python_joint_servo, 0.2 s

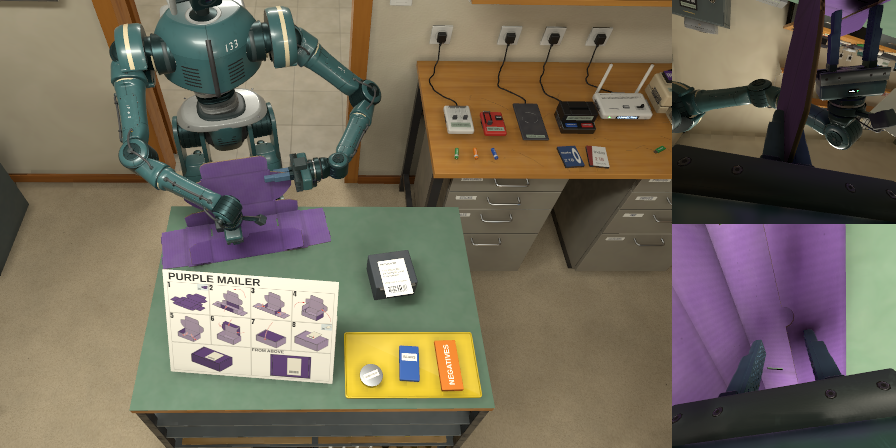R joints 68 6 -77 56 81 -98 -41, 485 -26 928, -32 1 -95, 95 0 -32, 46. L joints 25 50 -41 101 144 -57 88, 406 98 1060, -2 -100 -1, 100 -2 1, 2. Torso joints 487. Base. Camera 1459 14 2269, -57 16 -81, 24 97 2
right.servo_j([1.195, 0.099, -1.350, 0.975, 1.413, -1.709, -0.710])
right.gripper.move(0.046)
left.servo_j([0.439, 0.877, -0.715, 1.761, 2.514, -0.997, 1.537])
left.gripper.move(0.002)
torso.move(0.487)
base.move(0.000, 0.000, 0.000)

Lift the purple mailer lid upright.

right.servo_j([1.188, 0.093, -1.354, 0.957, 1.416, -1.711, -0.721])
left.servo_j([0.425, 0.862, -0.707, 1.743, 2.522, -1.002, 1.506])
left.gripper.move(0.000)
